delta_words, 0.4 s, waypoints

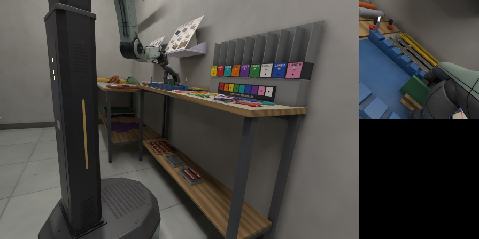R -72 57 1382, 0 100 0, 81 0 58, 38, tips 19 27 149, 27 84 150, 5 85 150, -16 85 146. Base. Camera 934, 2 23 97, 100 -7 0

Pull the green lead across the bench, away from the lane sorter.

R right 1 up 43 away 1 tipaway 0 open 2t500500500i500500500m500503501r500500500 B500500500
